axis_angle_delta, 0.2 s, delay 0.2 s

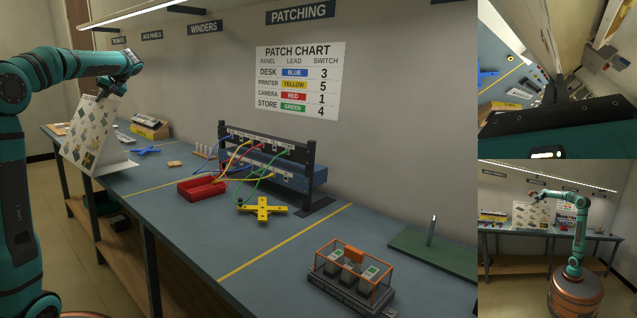R 703 61 1135, 14 73 -66, -65 58 50, 3. Base. Camera -508 -619 1284, 95 7 -31, 7 -100 0

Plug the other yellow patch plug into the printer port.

position: 2.4 -11.3 -1.3; rotation: 0.01 0.02 -1.00 2.3; gripper: 0.0
base: 0.0 0.0 0.0
